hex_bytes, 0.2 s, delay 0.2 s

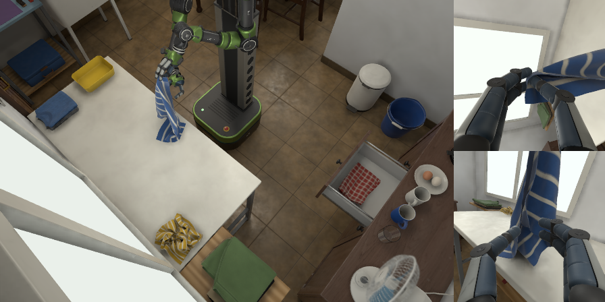R -354 1437 1019, -12 -13 -98, -94 -29 16, 29, tips 0 -23 146, 12 23 147, -12 23 147. L -354 1167 932, -59 24 -77, 15 97 19, 0, tips 0 6 146, 12 -4 148, -12 -1 146. Base. Camera 1827, -3 91 42, 100 3 0

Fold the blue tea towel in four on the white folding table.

7FC7FE864800800800CA780080E8018008008008007EB801800800800800800800FFF800800800800800800800800800800800800
